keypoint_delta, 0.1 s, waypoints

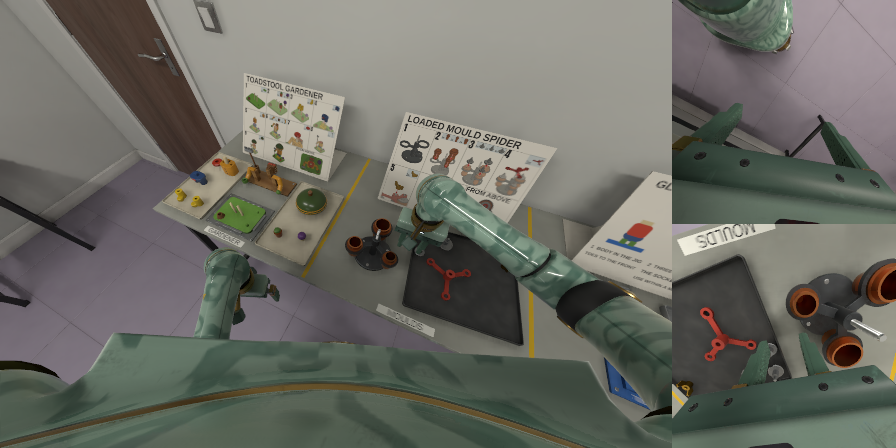R 205 550 292, -1 100 0, -91 0 42, 42. L -231 656 183, 0 100 0, -100 0 5, 110. Base. Camera 660, 0 83 55, 100 0 0

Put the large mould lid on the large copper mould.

R565495529501500497501501497 L499500500 B500500500
